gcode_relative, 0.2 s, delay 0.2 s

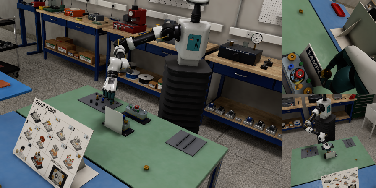R 440 -509 178, 1 -1 -100, 100 -7 1, 11, tips 15 29 125, 15 65 126, 7 45 63, -10 43 56, -22 42 51. Base. Camera 1852 -406 905, -90 4 -43, 0 100 9

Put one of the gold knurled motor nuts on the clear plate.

G91 G1 X-18.2 Y53.8 Z-8.7 A-0.4 B0.0 C6.5 S0.0
